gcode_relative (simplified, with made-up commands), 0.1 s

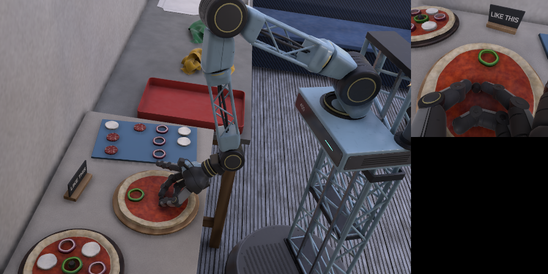R 657 26 41, 76 -6 -65, -9 -100 -1, 18, tips 0 -28 176, 30 128 154, 0 13 175, -30 -25 119. Camera 908 1061 1162, -26 -74 -62, -96 24 12

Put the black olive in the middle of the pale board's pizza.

G91 G1 X0.0 Y0.0 Z0.0 A0.0 B0.0 C0.0 S15.8
M100 (thumb) 0.0 -1.0 1.0
